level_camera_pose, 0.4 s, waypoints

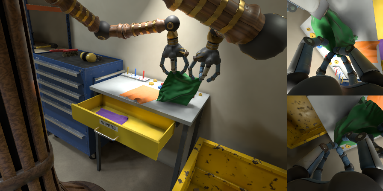R 350 281 923, -1 97 23, 15 -23 96, 0, tips 0 -2 177, 43 0 179, 0 18 176, -42 0 179. L 214 283 1016, 23 96 18, -22 23 -95, 0, tips 0 4 174, 42 0 179, 0 -15 173, -43 0 179. Base. Camera 1342, 3 41 91, 100 -8 0
R587570481499597523515477596000t500500500i500500500m500500500r500500500 L553571504523596518478523405000t500500500i500500500m500500500r500500500 B500500500

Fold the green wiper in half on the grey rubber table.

R587561483503596529514471595000t500508495m500491495r499500501 L552561506527593524478530407000t500486489i501500501m500521485
